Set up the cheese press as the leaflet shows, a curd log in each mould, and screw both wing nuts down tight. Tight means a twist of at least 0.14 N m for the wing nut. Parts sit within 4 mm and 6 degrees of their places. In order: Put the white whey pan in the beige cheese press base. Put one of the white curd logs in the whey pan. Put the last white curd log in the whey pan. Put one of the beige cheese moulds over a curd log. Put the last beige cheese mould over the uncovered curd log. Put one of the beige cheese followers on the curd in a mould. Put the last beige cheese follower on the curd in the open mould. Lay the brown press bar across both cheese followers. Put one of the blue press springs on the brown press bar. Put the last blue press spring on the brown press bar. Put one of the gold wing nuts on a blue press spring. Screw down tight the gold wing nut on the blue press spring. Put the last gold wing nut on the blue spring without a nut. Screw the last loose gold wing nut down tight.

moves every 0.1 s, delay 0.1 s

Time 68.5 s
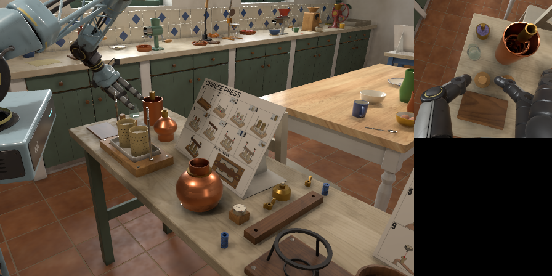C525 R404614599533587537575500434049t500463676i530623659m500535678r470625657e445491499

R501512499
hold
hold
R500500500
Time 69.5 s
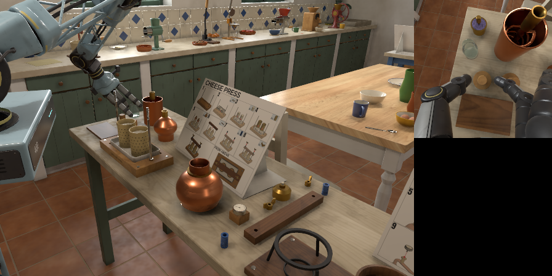C525 R404620599534587536573500432044t500464676i530623659m500532678r470625657e443496502

R499526500t500505500i500502498m500494500
R500522499t500505500m500494500
R501515500t500505500m500494500
R500508500t500505500m500494500
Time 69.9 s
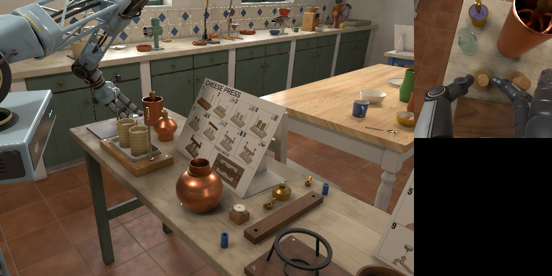C525 R404630599534587536573500432032t500470676i530622660m500525678r470625657e443502504

Rt500505500m500494500
R499500499t500504500m500494500
Rt500504500m500499499
Rt500503499i500502498m500493497r500499502
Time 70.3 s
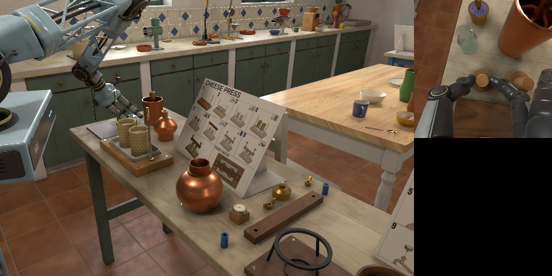C525 R404630599534587537573500432025t500473676i530622660m500521679r470625657e443502505

Rt500507498i500499501m500487495r500494505
R500498500t500510496i500495504m500481493r500493506
R499487498i500492506r500490508
R497473496t500511496i500491507r500493505
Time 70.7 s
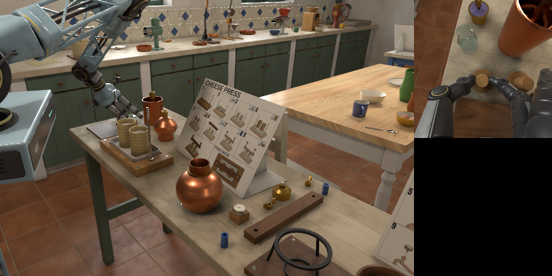C525 R404630599534587537573500432022t500475676i530618663m500520678r470616665e443502505

R497458496i500492506r500495503
R499450496i500492505r500498501
R508449489499501500500i500496502
R518453480499503500500i500498501e515465473
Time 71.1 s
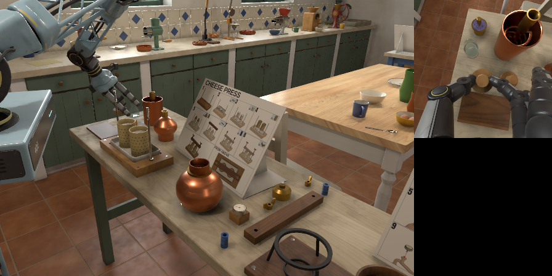C525 R404610596534586537573500431022t500475675i530607671m500520678r470603673e444487498

R527462471500506500500i500495503r500505497e519468470
R532471466500510500500i500493504r500505497
R534476462499511500500
R535480460499512500500
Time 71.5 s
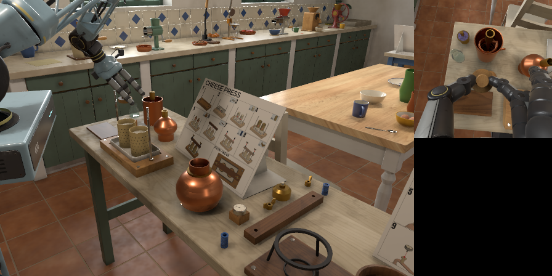C525 R415597585538586534566501425022t500475675i530602673m500520678r470607671e450477488

R535481458499512500500i500497501
R532481457499512500500
R527480454499512500500i500497501
R523480451499513500500i500496501e507474466
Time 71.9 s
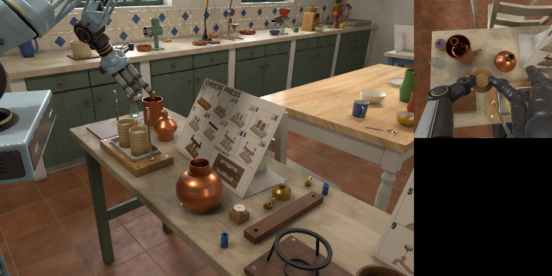C525 R430588564543587526550501414022t500475675i530598675m500520678r470608670e456461471

R519481450499513500500
R515481449499512500500
R510481447499512500500
R506481446499512500500
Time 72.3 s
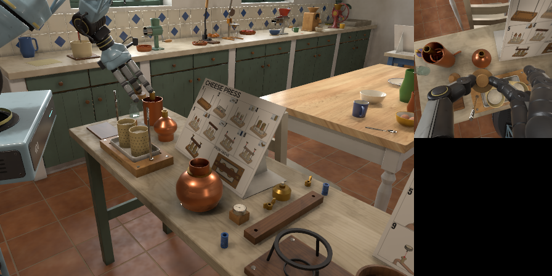C525 R436581546546587519537501407022t500475675i530594676m500520678r470608670e457452459

R504485445498513500500e491474468
R502491445498512500500e492478471
R501507449499510500500e496488483
R501524456499508500500e503501497
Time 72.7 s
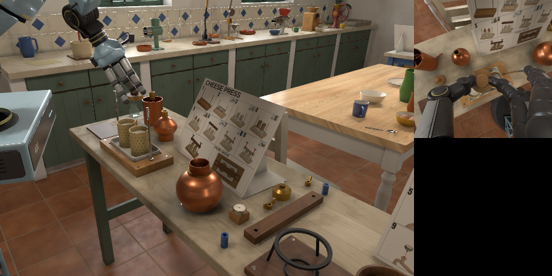C525 R438577520549587511519501402022t500475675i530594676m500520678r470608670e454439443

R501539471e512517515
R500545485e517527526
R499538494e514527526
R499526498
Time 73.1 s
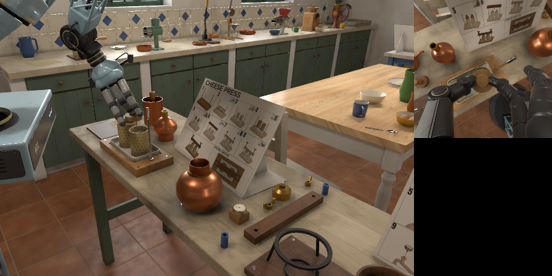C525 R438594512549587508516500401022t500475675i530594676m500520678r470608670e459448451

R499512499
hold
R500500500
hold
hold
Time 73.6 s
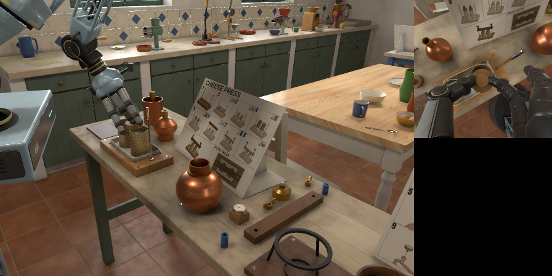C525 R438597512549587508516500401022t500475675i530594676m500520678r470608670e460451454

R505501501
R510503502
R510506502
R506509502
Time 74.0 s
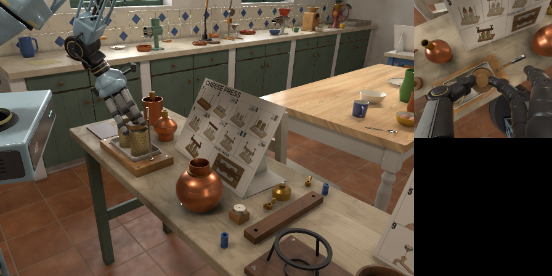C525 R441598512549587508516500401022t500475675i530594676m500520678r470608670e461451453

R501510501500500499500
R500510500
R499509500
R500509500
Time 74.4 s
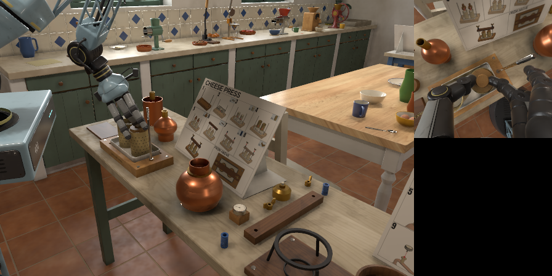C525 R441603513550586508516500401022t500475675i530594676m500520678r470608670e463456457

R500506500
hold
hold
hold
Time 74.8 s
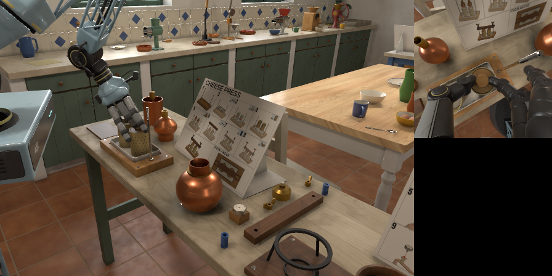C525 R441604513550586508516500401022t500475675i530594676m500520678r470608670e463457458

Rt500508498m500487496
Rt500503499m500495499
Rt500499500m500501500
hold
Rt500499500
Rt500499500m500501500
R500499500t500497500i500502499m500503500r500501499
R500497500t500492500i500511495m500509500r500506496
R500487500t500489500i500516491m500511500r500511492
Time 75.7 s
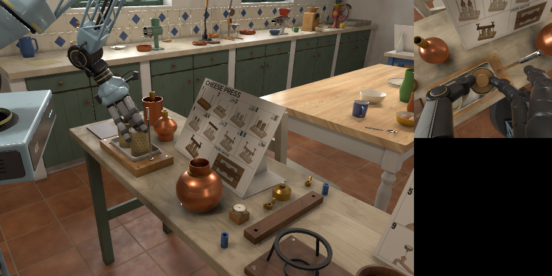C525 R441604513550586508516500401029t500472675i530595675m500524678r470607671e463457458

R499475502t500490500i500521488m500510500r500510492
R497463508t500495500i500519488r500506495e488475480
R496457516500499500500i500513490m500503500r500505496e486475479
R494460526500493500500i500506494r500507494
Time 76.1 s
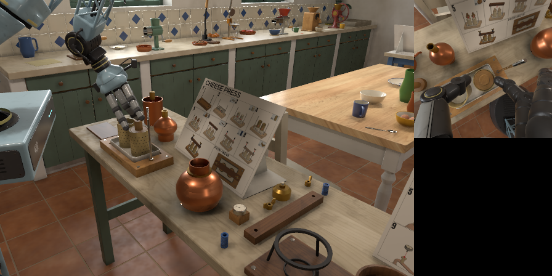C525 R440590516550586508516500401049t500462676i530621661m500535678r470613666e458447450

R492467533500487501500i500505496r500507495
R491476538499483501500i500503497r500505496
R490483540499481501500r500505496
R488487542500481501500i500505496r500506495
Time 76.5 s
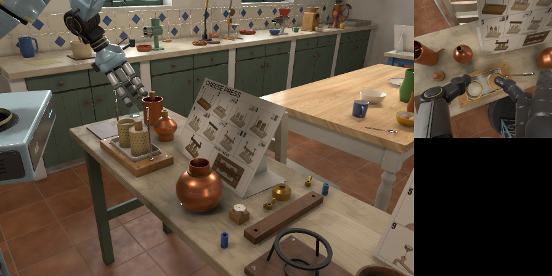C525 R436578532546587518538498408050t500462676i530619662m500535678r470620661e455443448

R489489543500481501500i500503497e506509508
R489490543500481500500i500506495e508511509
R489491543501480501500e508512509
R489490543501480501500e508511509
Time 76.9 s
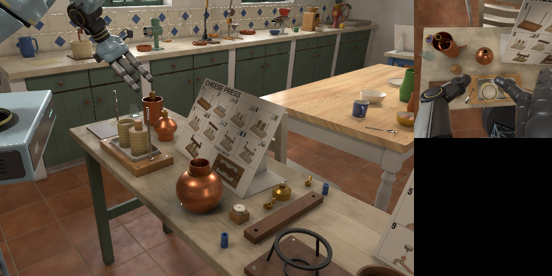C525 R431574550538588529563498422050t500462676i530622660m500535678r470625657e458448452

R489490542500481501500i500503497e508513511
R489493543500481501500e508517513
R489498544500481501500e510520515
R490507541501480501500i500503497e512525518
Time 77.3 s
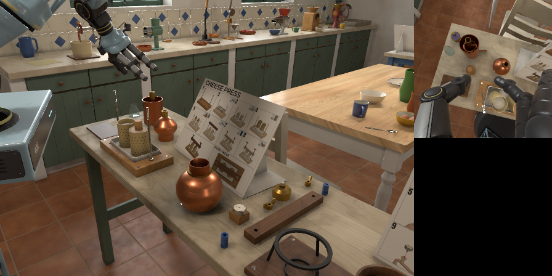C525 R425571569528589537582498442050t500462676i530622659m500535678r470625657e461455458

R491519537501480501500
R494531528501481501500
R496540518500481501500
R498545508500481501500
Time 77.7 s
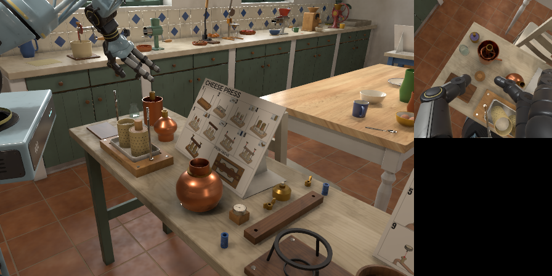C525 R422580581518589542594498465050t500462676i530622659m500535678r470625657e465464465

R500547502501481501500
R501547499501481501500e523537502
R501547498500481501500
R501545499500482502500
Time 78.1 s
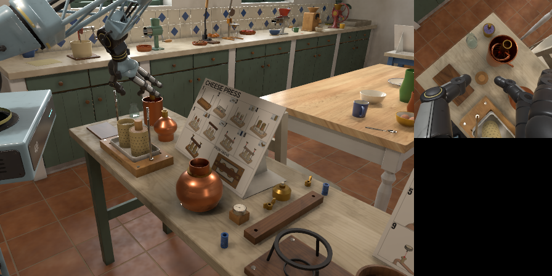C525 R422602583503590544600499496050t500462676i530622659m500535678r470625657e475483469

R501541499500484502500
R501531498500488501500
R501521498500492500500
R500510498500496500500
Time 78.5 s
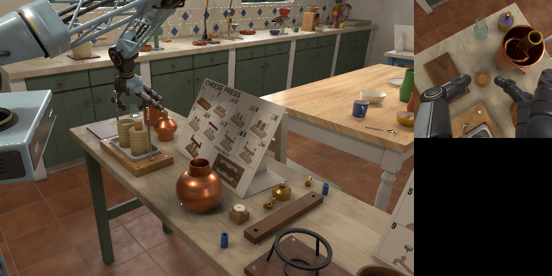C525 R422616582494590543599500515050t500462676i530622659m500535678r470625657e479493470

R500503499
hold
hold
hold
R500508499t500503500i500502498m500496500
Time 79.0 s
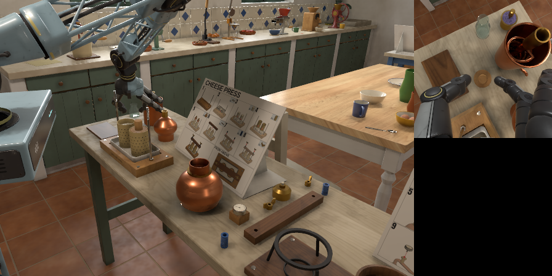C525 R422617582493590543599500516050t500462676i530622659m500535678r470625657e480494470

R500517498t500504500m500495500
R501526499t500504500m500495500e504519505
R501528499t500504500i500503497m500495500
R500523499t500504500m500495500
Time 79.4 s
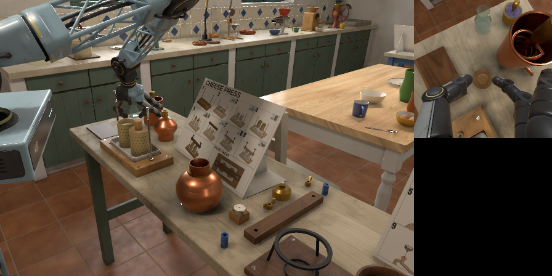C525 R422626582493590543599500516041t500466676i530621660m500530678r470625657e481500472

R499515500t500504500m500495500
R500507500500500500500t500504500m500495500
R501503500t500504500m500495500
Rt500504500m500495500
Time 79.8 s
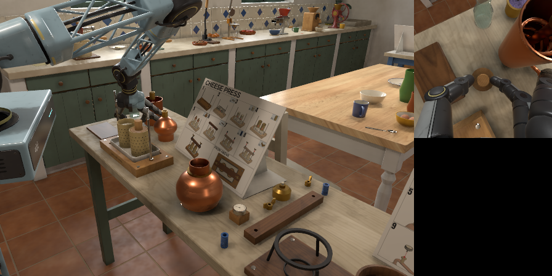C525 R422630582493590543599500516030t500470675i530621661m500524678r470625657e481503473

Rt500504500m500495500
R499500499t500504501m500495500
Rt500499500m500498499
Rt500503499i500503498m500492497r500499501
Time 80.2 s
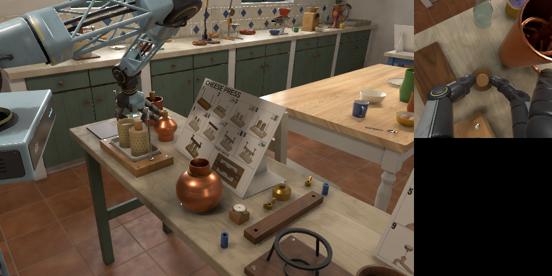C525 R422631582493590543599500516025t500473676i530621661m500521679r470625657e481503473

Rt500508497i500499501m500486494r500495505
R500498500t500512496i500494505m500483493r500492507
R502487498i500492506m500484494r500492507
R505475496i500491507m500484494r500492506
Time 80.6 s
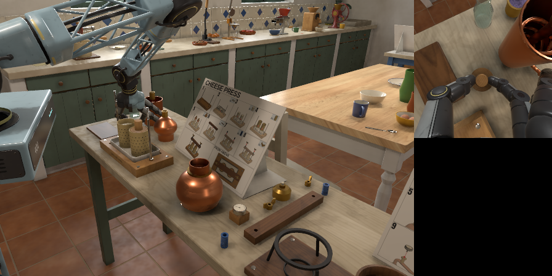C525 R422629582493590543599500516022t500474675i530617664m500519677r470618663e481502473

R510466493i500493505r500491506e505478482
R513462491i500492505r500493505e506476478
R510456494i500494504r500492505
R506450497i500495503r500492505
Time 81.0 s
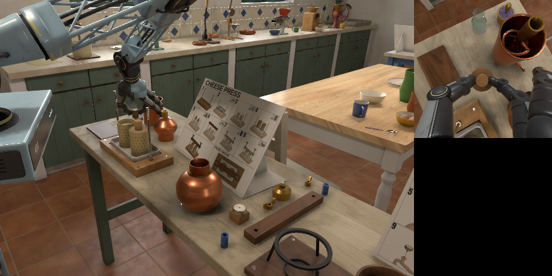C525 R427613579493590544599500515022t500474675i530607670m500519677r470609669e482491464

R505448494i500495503r500494503
R509451488r500495503
R518464476i500496502r500496502
R526480464r500495502
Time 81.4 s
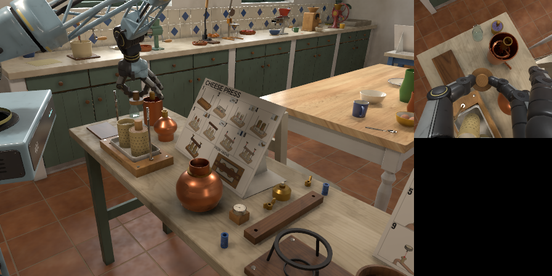C525 R431593573493590543599500516022t500474675i530603673m500519677r470601674e483478453

R527493455
R520500451500499501500i500497501r500497501
R503504450r500497501e507488462
R488505450i500497501e500485471
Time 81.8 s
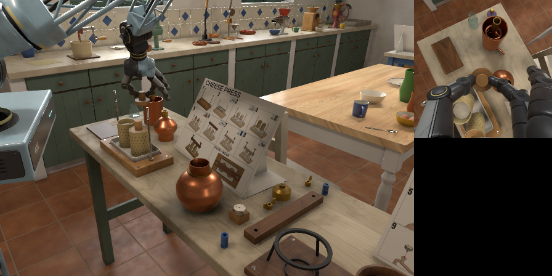C525 R439592556493590544599500516022t500474675i530599674m500519677r470597675e487473438

R475505454i500496501e495483481
R471505460e494486489
R476508470
R484509480
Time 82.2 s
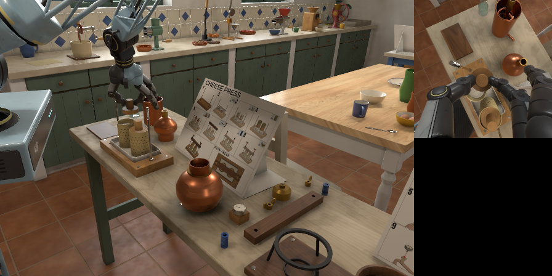C525 R429595537493590544599500516022t500474675i530595676m500519677r470595676e486466428

R492507490
hold
hold
hold
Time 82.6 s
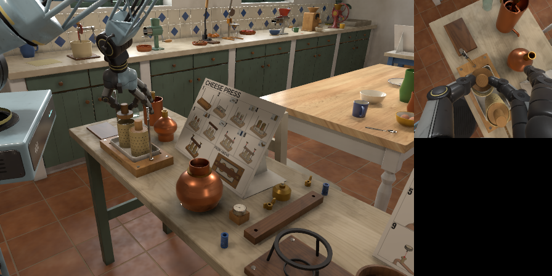C525 R427597534493590543599500516022t500474675i530595676m500519677r470595676e486466428

hold
R501502494
R502504489
R503507489
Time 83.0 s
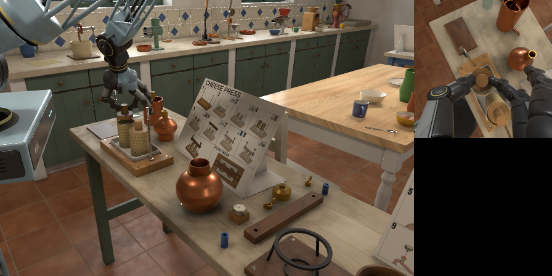C525 R427597532493590543599500516022t500474675i530595676m500519677r470595676e487466427

R503508492499500500500
R502510496
R500510498
R500511500
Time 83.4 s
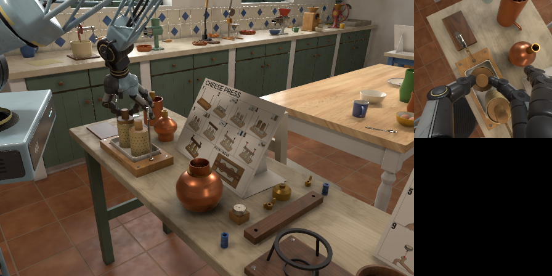C525 R428602530493590542599500516022t500474675i530595676m500519677r470595676e488469427

R500510500
R500506500
hold
R500501500
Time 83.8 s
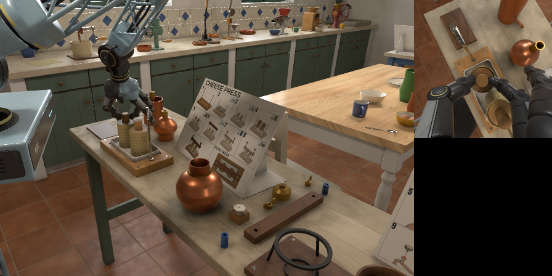C525 R428604530493590542599500516022t500474675i530595676m500519677r470595676e490471428

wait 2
R500501500501500500500t500508497m500488496
Rt500503499m500496499
Rt500499500m500501500
hold
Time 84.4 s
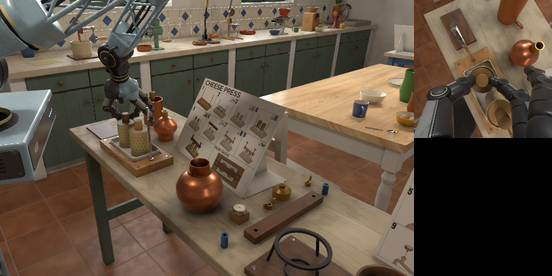C525 R428604530493590543599500516023t500474675i530595676m500520677r470595676e490472428

Rt500499500
Rt500499500m500501500
R500499500t500497500i500502499m500503500r500502499
R500497500t500492500i500511495m500510500r500511494
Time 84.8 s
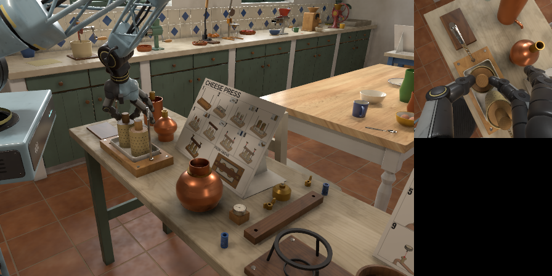C525 R428604530493590543599500516027t500471675i530595676m500522678r470595676e490472428

R501487499t500489500i500516491m500513500r500517491e494488494
R504476498t500488500i500520488m500514500r500517490e489477487
R515468492499501500500t500488500i500518488m500512500r500515490e485468474
R527467486499503500500t500492500i500514490r500513490e485468462
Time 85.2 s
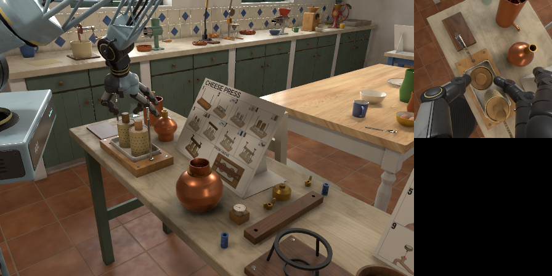C525 R429598529493590543599500516051t500461675i530613666m500535678r470612667e488467425

R539475480500506500500t500496500r500510492
R546486477500509500500t500500501i500504496
R549495476500510501500r500503497
R549500476499511501500
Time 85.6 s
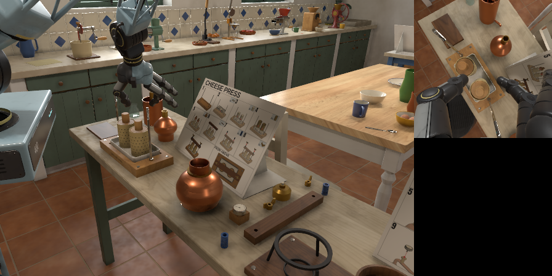C525 R449588520498590543600501504061t500456676i530623658m500541678r470623658e483456404

R550502475499511500500i500501499
R550502475500511500500
R549501474500511500500r500501500e499501468
R548501473499511499500e498501470
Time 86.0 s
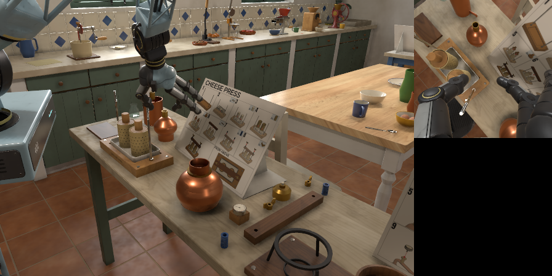C525 R470589509504590543599501488061t500457676i530624657m500541678r470625656e483456390

R547501473499511499500e497501472
R547502472499511500500e496501473
R546502469500511500500
R545502468500511500500
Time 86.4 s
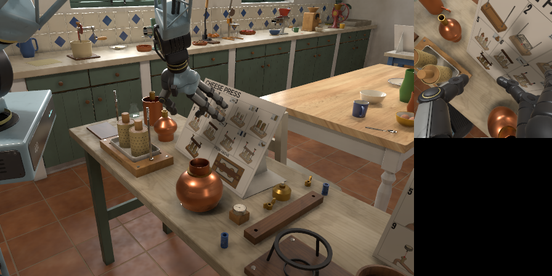C525 R490590497510591541596501472061t500457676i530624657m500541678r470625657e482457377

R544501467499511499500
R543501466499511499500
R542501464499511500500
R541502463500511500500
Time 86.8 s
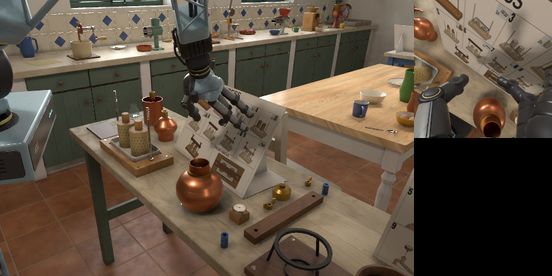C525 R507590485516591538591501459061t500457676i530624657m500541678r470625657e480457369

R540502462500511499500
R538501461499510499500
R537501460499511500500
R537501458499511500500
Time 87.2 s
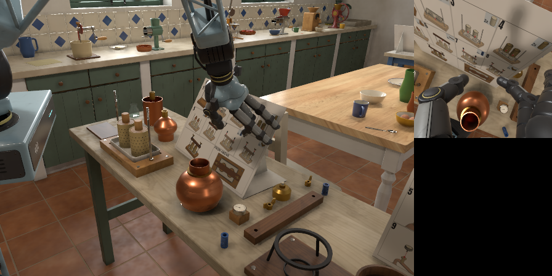C525 R526591466522591535583501444061t500457676i530624657m500541678r470625657e477459356

R536501458499511500500
R535501458499511500500
R535503458500511499500
R534505458500511499500
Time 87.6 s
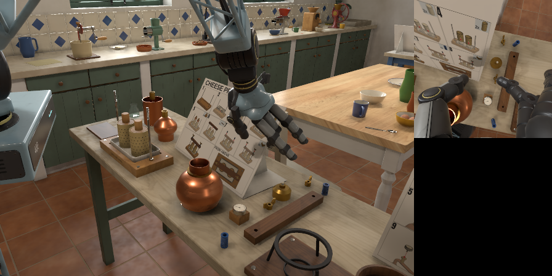C525 R542592448527591530573501431061t500457676i530624657m500541678r470625657e474461348

R533512459499511500500
R531521463499510500500
R525534470499507500500
R518543478
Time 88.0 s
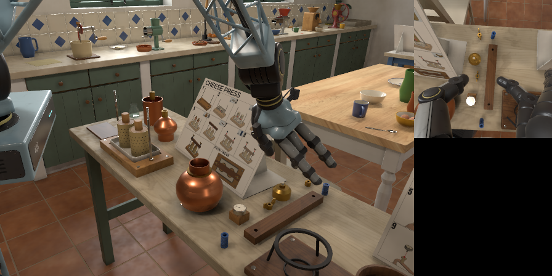C525 R555601433531592526563501422061t500457676i530624657m500541678r470625657e476468343

R510548488
R504547495500500499500
R500537499
R499524501
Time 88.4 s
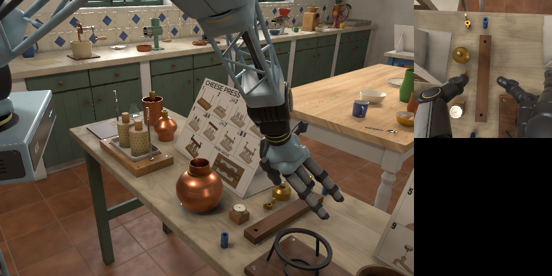C525 R558619429531592526563501422061t500457676i530624657m500541678r470625657e484478344

R499511501
R499504501
hold
hold
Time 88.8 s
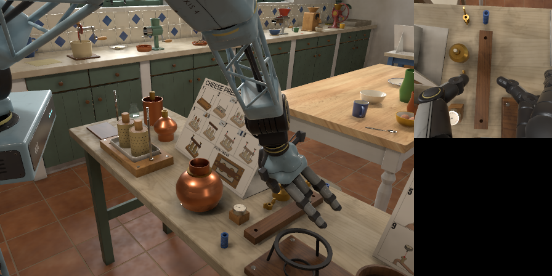C525 R558622429531591525562500422061t500457676i530624657m500541678r470625657e485479345

hold
R501508499t500504499m500497500
R501517497t500506499m500495500e506513498
R501526497e509519498
R501528498500500499500t500505500m500495500e510521499
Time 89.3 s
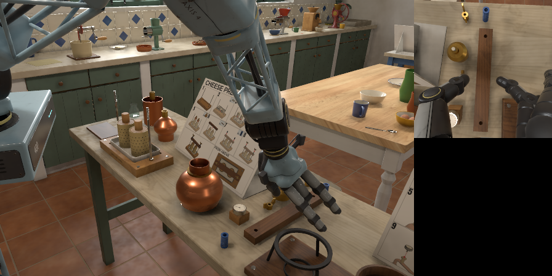C525 R558627428531592525562500422054t500460676i530624657m500538678r470625657e488484345

R500524500t500504500m500495500
R499517501t500504500
R499508501t500504500m500496500
R499503502t500504500m500496500
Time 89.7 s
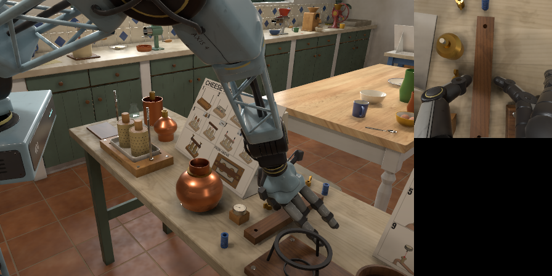C525 R558636428532591525563500422045t500465676i530624657m500533678r470625657e490490345

Rt500504500m500496500
Rt500504500m500496500
Rt500504500m500501500
Rt500504500m500501500
Rt500499500m500499500
Rt500506498i500498502m500488497r500498502
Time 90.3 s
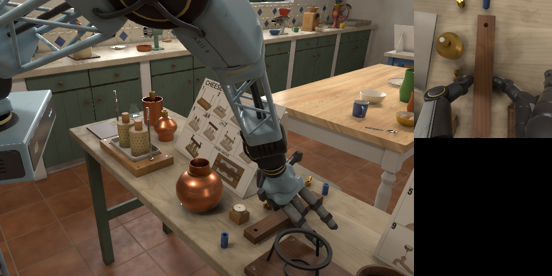C525 R558636429532591526563500422039t500469676i530624657m500531678r470625657e490490345

Rt500513496i500496504m500477493r500494505
Rt500519494i500493506m500471489r500491508
R500499500t500519494i500492506r500492507
R500490500t500520494i500492506r500492506
